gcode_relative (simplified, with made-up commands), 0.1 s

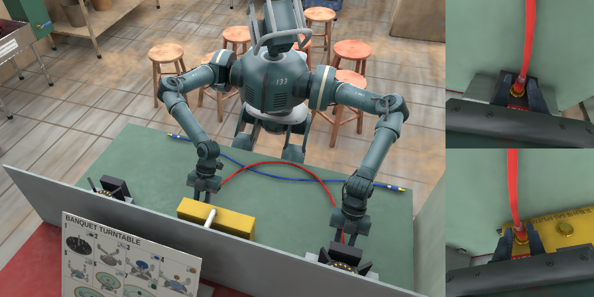R 623 -81 53, 46 -1 -89, 0 100 -1, 26. L 617 398 52, 42 1 -91, -2 100 0, 29. Base. Camera 1233 281 1033, -65 -28 -71, -36 93 -4

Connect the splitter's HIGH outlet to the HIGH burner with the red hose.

T1 G91 G1 X-5.5 Y-1.3 Z7.4 A0.0 B0.0 C0.0 S39.8
T2 G91 G1 X-5.9 Y0.7 Z7.4 A0.2 B0.1 C0.6 S40.3
